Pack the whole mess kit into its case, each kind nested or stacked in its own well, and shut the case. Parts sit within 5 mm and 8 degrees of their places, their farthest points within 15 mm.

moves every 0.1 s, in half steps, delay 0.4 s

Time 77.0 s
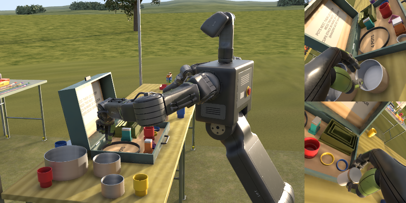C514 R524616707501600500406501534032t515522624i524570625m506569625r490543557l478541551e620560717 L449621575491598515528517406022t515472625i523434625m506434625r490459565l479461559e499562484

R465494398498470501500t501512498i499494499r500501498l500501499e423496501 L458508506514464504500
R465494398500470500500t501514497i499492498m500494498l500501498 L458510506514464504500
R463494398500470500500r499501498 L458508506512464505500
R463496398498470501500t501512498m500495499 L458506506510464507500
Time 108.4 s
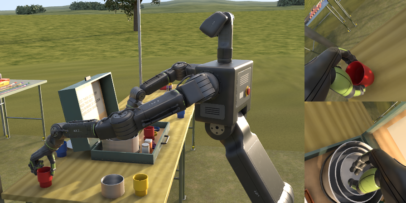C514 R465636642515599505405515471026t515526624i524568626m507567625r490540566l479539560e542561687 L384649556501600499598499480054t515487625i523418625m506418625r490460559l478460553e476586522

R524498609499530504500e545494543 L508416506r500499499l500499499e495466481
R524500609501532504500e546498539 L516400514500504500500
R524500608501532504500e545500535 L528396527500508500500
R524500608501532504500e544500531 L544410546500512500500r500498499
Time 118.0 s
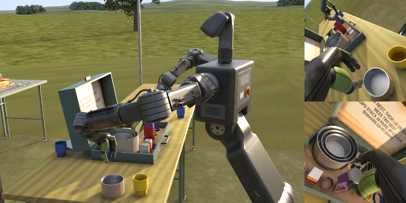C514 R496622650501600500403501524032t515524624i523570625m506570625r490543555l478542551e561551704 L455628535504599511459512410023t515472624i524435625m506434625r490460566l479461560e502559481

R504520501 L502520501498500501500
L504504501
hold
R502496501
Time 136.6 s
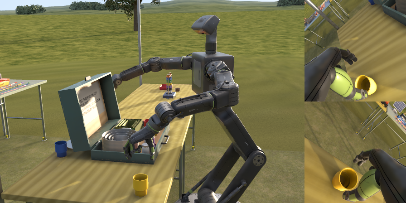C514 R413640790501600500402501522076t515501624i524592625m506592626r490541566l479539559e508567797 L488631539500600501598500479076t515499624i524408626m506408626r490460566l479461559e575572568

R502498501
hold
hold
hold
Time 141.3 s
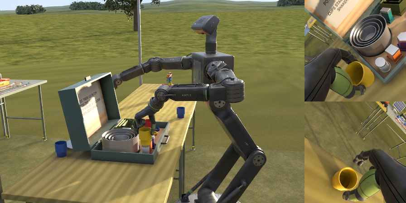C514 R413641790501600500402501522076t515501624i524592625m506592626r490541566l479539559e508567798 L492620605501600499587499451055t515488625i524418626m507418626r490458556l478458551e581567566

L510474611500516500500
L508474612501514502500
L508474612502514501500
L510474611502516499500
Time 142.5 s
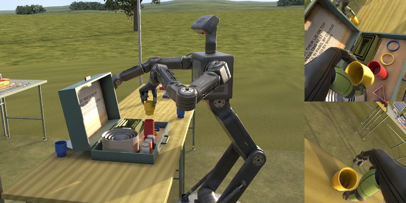C514 R413641791501600500402501522076t515501624i524592625m506592626r490541566l479539559e508567798 L496605677501600499565499424055t515488625i524418626m507418626r490458556l478458551e531578591

L505596540501506502500
L505604517
L503602503
L503590497
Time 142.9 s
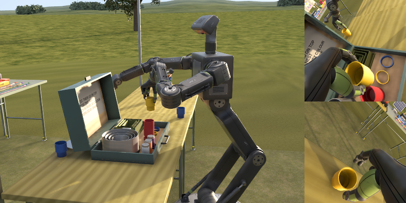C514 R413641791501600500402501522076t515501624i524592625m506592626r490541566l479539559e508567798 L497610698501600499557498418055t515488625i524418626m507418626r490458556l478458551e521584607

L503570497
L501544498e512516499
L501520498
hold
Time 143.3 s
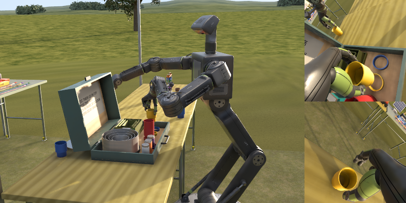C514 R413641791501600500402501522076t515501624i524592625m506592626r490541566l479539559e508567798 L498632702500600499555499417055t515488625i524418626m507418626r490458556l478458551e526596608

hold
L501498498
hold
R503504497 L503506495499500502500
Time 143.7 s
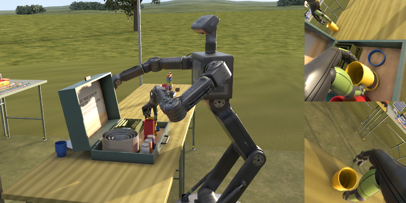C514 R413641791501600500402501522076t515501624i524592625m506592626r490541566l479539559e508567798 L498641702500600499555499417055t515488625i524418626m507418626r490458556l478458551e528599608

R503516497 L504514493
R503528497 L505520495499502502500t502486498i498506499m500507498r500499499
R504532499t500506500i500494500m500494500 L501524498
R503530497t500512500i500488500m500488500 L502524499
R503522497501500502500t500501500i500499500m500499500 L504520499t501489499i500505500m500506499
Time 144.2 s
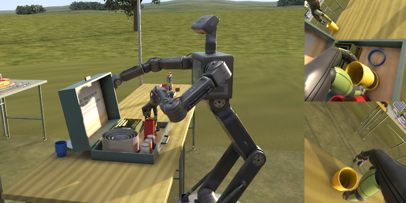C514 R413642791501600500402501522076t515501624i524592625m506592626r490541566l479539559e508568797 L498642702499600498556499417055t515488625i524418626m507418626r490458556l478458551e529599608

Rt500506500i500498500m500498499r500500499l500500499 Lt500496500i500502500m500502500
R504500499t500503500i500496500m500496500r500499500l500499500 L501502498t499501500i500499500m500499500
Ri500496500m500495500 Lt499503500i500497500m500497500
Rt500499500i500501500m500499500l500500501 Lt500505500i500495500m500495500
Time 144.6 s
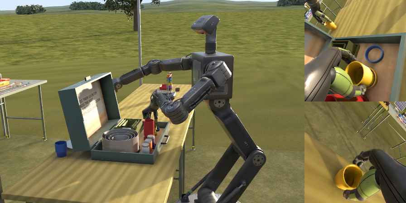C514 R413649790501600500402501522060t515509625i524584626m506584626r490541566l479539559e507572795 L498647701498600498555499416055t516488624i523418625m507418625r490457556l478458551e530602608

Rt500506500i500499500m500499500r500501499l500501500 Lt499507500i500493500m500493500r500502504l500502504
Rt500513499i500495500m500496499r500500497l501500498 Lt499505500i500496500m500496500r500501503l500501503
Rt501516498i499492499m500493498l501500497 Lr500502506l501502505
Rm500492498r500500497 Lr500501504l500500503
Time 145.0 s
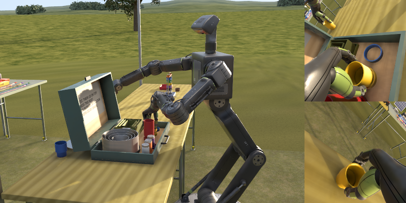C514 R413650790500600500402500522058t515510625i524583626m506583625r490540566l479539559e507572795 L498648701498600498555499416060t516490624i523416625m507416625r490457556l478458551e530602608

Rt501516498i499490499m500490498r500500497l501500497 Ll500500503
Rm500491499r500500497 Lr500500502l500500502
Rr500500497l500500498 Lr500500502
Rr500500497l500500498 L502494499r500500502
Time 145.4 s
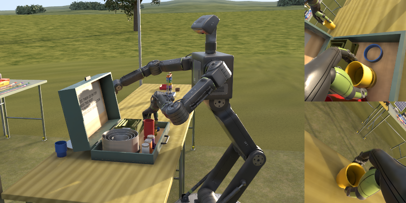C514 R413650790500600500402500522055t515513624i524583625m506583625r490540563l479539557e507572795 L498648701498600498555499416070t515496624i523411625m507411625r490459561l478460556e530602608

L501482498t500499500r500500502l501500501
Ri499492500r500501498l500501498 L501466498r500500502
L503444495500498500500
R504492499 L501424489500496500500l500501501
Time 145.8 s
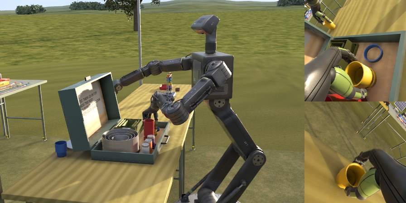C514 R413650790500600500402500522055t515512624i524582625m506582625r490540560l479539554e507572795 L498648701498600498555499416071t515496624i524411625m507411625r490460564l478460558e530602608

R504480499r499501499l500501499 L497416466500490500500
R503462497e497476505 L494420441500484500500
R503438495 L491440417500476500500e523458440
R503416497r500502499l500501499 L489462401500470500500e540464429
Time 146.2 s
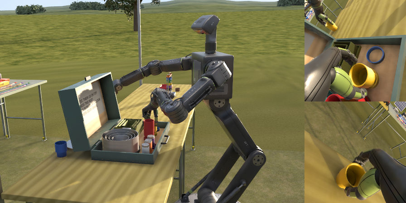C514 R413650790500600500402500522055t515512624i524582626m506582625r491540558l479540552e507572795 L498639701498600498556499417070t515496624i524411625m507411625r490460566l479460559e528597607

R504398499 L489480393502468499500
R506390498500498500500 L489490393499468498500
R515386494 L486494392499468498500
R527392486499496498500 L484492392500468500500
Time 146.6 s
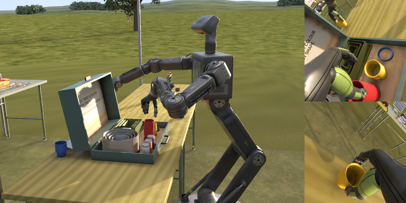C514 R413641790500600500402500522055t515512624i524582626m506582625r490541557l478541551e508565799 L496625687498600498567500426070t515496624i524411625m507411625r490460566l479461560e533589595

R547406476500490500500e532452535 L486492392500466500500
R568424467500486500500 L489492393500466500500
R588450457500484500500 L487492394500468500500
R597474452499480498500 L486492392499468498500
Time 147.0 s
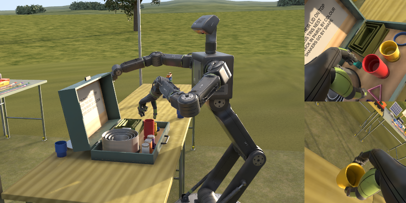C514 R415618789500600500402500521055t515512624i524582626m506582625r490543556l478542551e513554804 L493623664499600498583500444070t515496624i524411625m507411625r490460566l479461560e547584581

R600494449499480498500 L486492392500468500500
R599506445499480498500 L486492392500466500500
R597512438499478498500e539504529 L484494392500466500500
R594514434499478498500e528504519 L485492394500468500500
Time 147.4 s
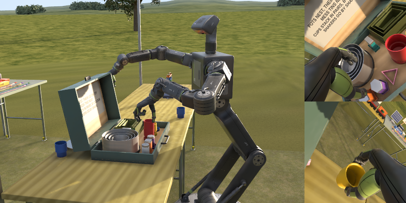C514 R430604782499600500401499510055t515512624i524582626m506582625r490543556l478542551e524549815 L490621641500600499594500466070t515496624i524411625m507411625r490460566l479461560e561578572

R588514430499480498500e518504512 L487492394500468500500
R583514425499480498500e508502506 L486492392498466501500
R577512418499478498500e493500496 L487492394498468501500
R573512413499478498500e480496487 L487492396500468500500
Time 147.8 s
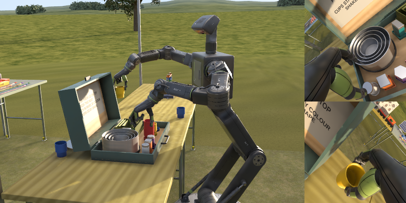C514 R450605770500600501400500495055t515512624i524582626m506582625r490543556l478542551e533550821 L487620618500600499600500490070t515496624i523411625m507411625r490460566l479461560e572572568

R568512410500480500500e469490479 L488492404500470500500
R563510408498480501500 L489492416500474500500
R561510406498480499500 L493494438500480500500
R561510406499480498500 L497494459498486501500
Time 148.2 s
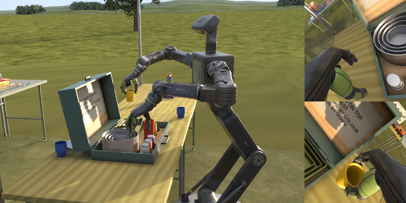C514 R467608753500600501402500479055t515512624i524582626m506582625r490543556l478542551e532550821 L484618595501600499599499514070t515496624i524411625m507411625r490460566l479461560e578569567

R561510406500480500500 L499496482
R560510409500480500500e436488428 L501496496
R560514409499480498500 L501496502500500500500
R558518411498480501500
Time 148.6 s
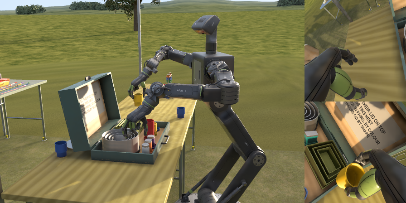C514 R480611732500600500406500465055t515512624i524582626m506582625r490543556l478542551e522548813 L482617578501600500595499532070t515496624i523411625m507411625r490460566l479461560e578568567

R547538429498484501500
R533554454498490501500
R519554478e477532463
R509540495500498500500e489522482
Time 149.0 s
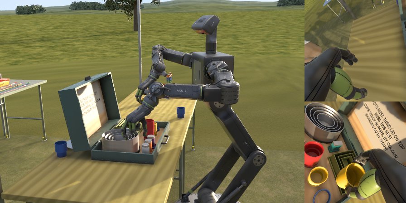C514 R492613712500600501412500452055t515512624i524582626m506582625r490543556l478542551e508548797 L481617577501600500594499533070t515496624i524411625m507411625r490460566l479461560e578568567

R502520501 L503498503
hold
hold
hold
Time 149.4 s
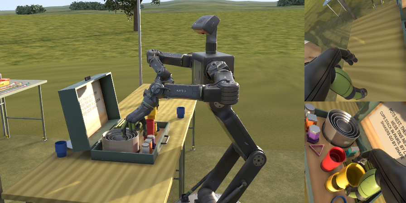C514 R498624703499600500416500446055t515512624i524582626m506582625r490543556l478542551e502554788 L481617577501600500594499533070t515496624i524411625m507411625r490460566l479461560e578568567

hold
hold
R499498504
hold
hold
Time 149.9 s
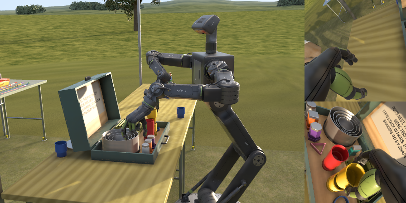C514 R498626703500600501416500446055t515512624i524582626m506582625r490543556l478542551e502555788 L481617577501600500594499533070t515496624i524411625m507411625r490460566l479461560e578568567

hold
R503510503498500501500
R504522505496500499500
R504534505
R503536503
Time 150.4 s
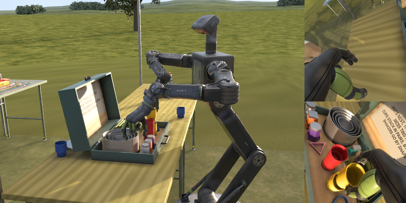C514 R497626703499600501416500446055t515512624i524582626m506582625r490543556l478542551e502555788 L481617577501600500594499533070t515496624i524411625m507411625r490460566l479461560e578568567

R502534501
R501528502t501512499i499493499m500494499
R502516501t500504500i500498500m500498500
R502504501t500499500i500501500m500501500
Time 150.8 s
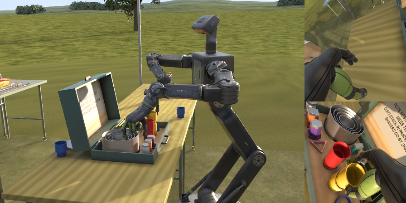C514 R498632703500600499416499446055t515512624i524582626m506582625r490543556l478542551e503561789 L481617577501600500594499533070t515496624i524411625m507411625r490460566l479461560e578568567

Rt500497500i500503500m500503500
Rt500496500i500505500m500505500
Rt500493500i500507500m500507500r500500503l500498504
Rt500495500i500504500m500504500r500499504l500499503
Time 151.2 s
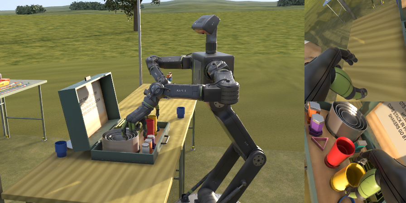C514 R498637703500600499416499446058t515510624i524583626m506583625r490543556l478542551e503564789 L481617577501600500594499533070t515496624i524411625m507411625r490460566l479461560e578568567

Rr500498507l501498506
Rr500499504l501500503
Rr500501503l500500503
Rr500500502l500500502
hold
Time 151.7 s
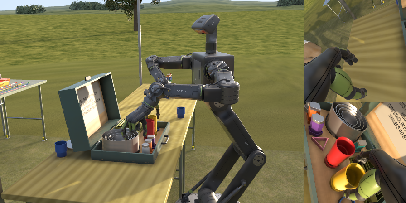C514 R498637703500600499416499446070t515504625i524590626m506589625r490542559l478540554e503564789 L481617577501600500594499533070t515496624i524411625m507411625r490460566l479461560e578568567

R501496502
R501484502r500499501l501500501
R501468504e498472501
R500446508500502500500r500499501
R498428515500504500500r500500501
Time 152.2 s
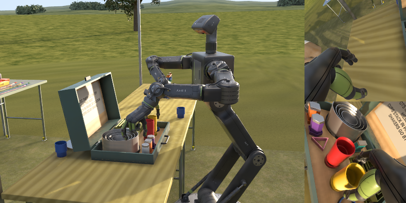C514 R498637703500600499416499446071t515504624i524589626m506589625r490541564l478540558e503564789 L481617577501600500594499533070t515496624i523411625m507411625r490460566l479461560e578568567

R487428543500512500500
R478440570500520500500
R471458591500526500500e557472578
R467474598500528500500e563484578
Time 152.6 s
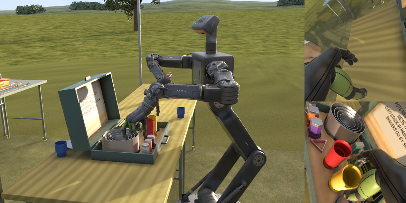C514 R497628704500600499415499447071t515504624i524589626m506589625r490540565l479540559e504556791 L481617577501600500594499533070t515496624i524411625m507411625r490460566l479461560e578568567

R466482601500528500500e571494576
R466484601502528499500 Le502498499
R466484601502530499500
R466482601502530501500
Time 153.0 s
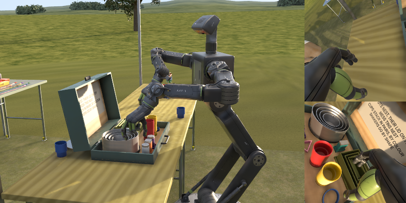C514 R492617719500600499408499461071t515504624i524589626m506589625r490540566l479540559e516550807 L481617577501600500594499533070t515496624i524411625m507411625r490460566l479461560e578568567

R468486602502530499500
R466482601500528500500
R466482601500528500500
R466484601502530499500
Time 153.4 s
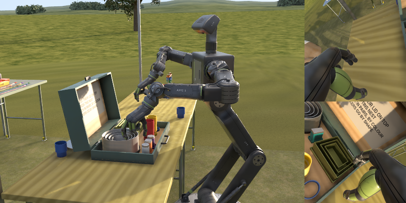C514 R485614741500600499402500482071t515504624i524589626m506589625r490540566l479540559e531551821 L481617577501600500594499533070t515496624i524411625m507411625r490460566l479461560e578568567

R466484601502530499500
R467482598500528500500
R467482598501528502500
R467484598502528501500
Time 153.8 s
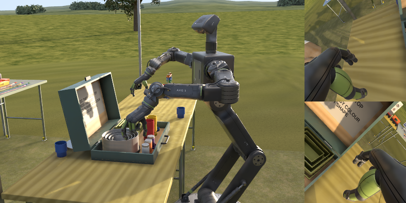C514 R478610763500600499400500503071t515504624i524589626m506589625r490540566l479540559e545555828 L481617577501600500594499533070t515496624i524411625m507411625r490460566l479461560e578568567

R469484592502528499500
R474486578502524499500
R481488557500518500500
R490492538501510502500
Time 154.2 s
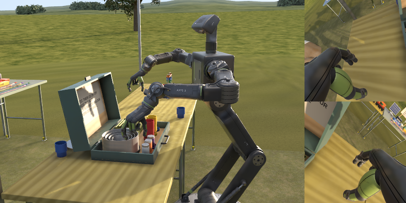C514 R470607784500600499403500524071t515504624i524589626m506589625r490540566l479540559e552557831 L481617577501600500594499533070t515496624i524411625m507411625r490460566l479461560e578568567

R497494519
R500496506502502499500
R502498499
hold
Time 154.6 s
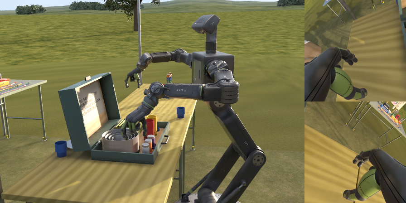C514 R465605799501600499408501539071t515504624i524589626m506589625r490540566l479540559e553557831 L481617577501600500594499533070t515496624i524411625m507411625r490460566l479461560e578568567

hold
hold
R502498499
R503498497
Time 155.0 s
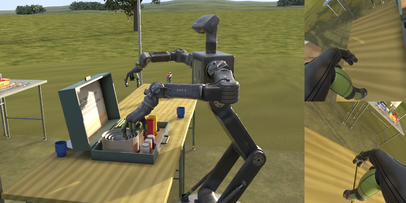C514 R465605801501600500408501540071t515504624i524589626m506589625r490540566l479540559e553557831 L481617577501600500594499533070t515496624i524411625m507411625r490460566l479461560e578568567

hold
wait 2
B499501498
B497505491
B493510482
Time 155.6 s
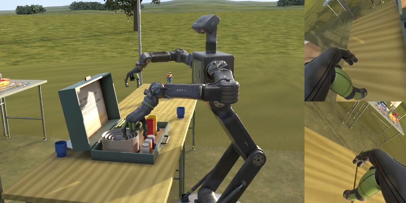C514 R465605800501600500408501540071t515504624i524589626m506589625r490540566l479540559e553557831 L481617577501600500594499533070t515496624i524411625m507411625r490460566l479461560e578568567

B489516472
B486521463
R505494496501500502500 B483527454
B481531446
B478535439
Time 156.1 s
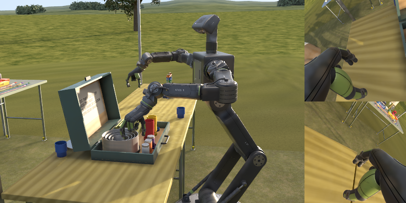C514 R470605803501600500410501543071t515504624i524589626m506589625r490540566l479540559e562557829 L479617579501600499595499530070t515496624i524411625m507411625r490460566l479461560e575567564

B477538433
B475542427
B474544423
B473545421
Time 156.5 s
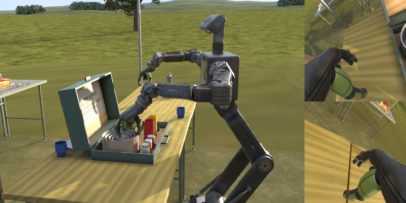C514 R495605808500600500417500556071t515504624i524589626m506589625r490540566l479540559e592557820 L471617585501600499599499516070t515496624i523411625m507411625r490460566l479461560e563567556

B472547418
B472548418
R499498496 B472547419
B473546421
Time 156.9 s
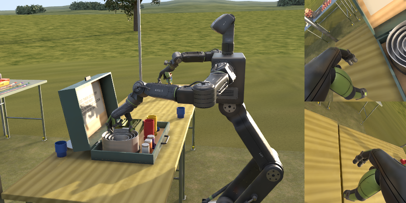C514 R533605809500600500431500573071t515504624i524589626m506589625r490540566l479540559e631557799 L461617596501600499600499494070t515496624i523411625m507411625r490460566l479461560e543568548

B474544424
B475541428
B476538432
B478535439
